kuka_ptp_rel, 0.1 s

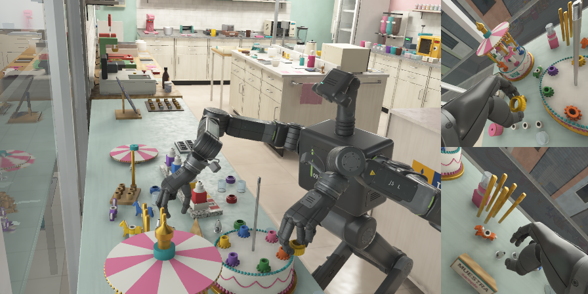R joints 110 26 -95 83 67 -77 69, 631 -112 98, 0 0 -100, 99 -17 0, 36, tips 15 21 124, 24 72 125, 6 72 125, -10 40 66, -21 39 60. L joints 111 59 -78 97 79 -84 36, 547 307 190, 0 0 -100, -100 4 0, 32, tips 15 -22 125, 24 -68 125, 7 -69 125, -10 -43 56, -22 -42 51. Torso joints 217. Base. Camera 1179 868 724, -55 -76 -35, -82 57 5

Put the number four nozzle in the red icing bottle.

R: PTP_REL {A1 -0.72, A2 0.20, A3 -0.19, A4 0.33, A5 -0.70, A6 0.46, A7 0.43}
L: PTP_REL {A1 0.42, A2 -4.14, A3 0.14, A4 -5.54, A5 -0.49, A6 -0.14, A7 -1.52}
L: GRIP(16.9)
